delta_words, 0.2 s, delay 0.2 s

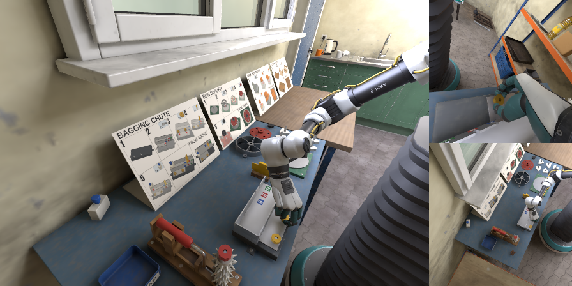R 246 535 396, 0 100 1, 32 1 -95, 18, tips 16 34 123, 25 66 125, 6 68 125, -10 40 61, -21 39 56. Base. Camera 586, 2 55 83, 100 -4 0

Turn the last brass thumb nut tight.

R right 1 up 1 near 1 cw 43 close 15t502522491i497486495m499485494r500501495l500501497 B500500500
